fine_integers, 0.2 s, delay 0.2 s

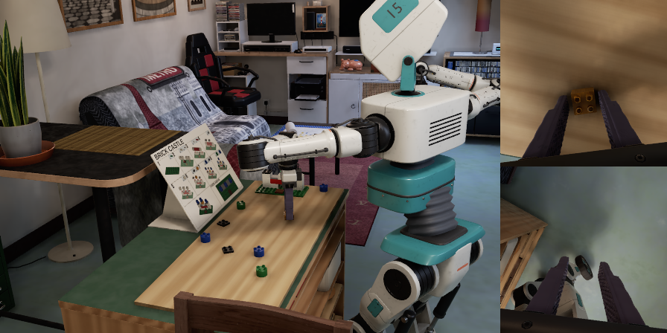R 280 -370 195, 0 0 -100, -63 -78 0, 44. L 351 245 32, 0 0 -100, 78 -63 0, 44. Base. Camera -897 1406 803, 74 -59 -33, -64 -77 -4
28037,-37008,19475,29586,-10485,3,4355,35106,24518,3200,28370,13488,-17,4369,0,0,0

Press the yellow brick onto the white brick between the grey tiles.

28036,-36998,19412,29588,-10484,-5,4355,35088,24524,3193,28360,13490,-9,368,-1,3,4
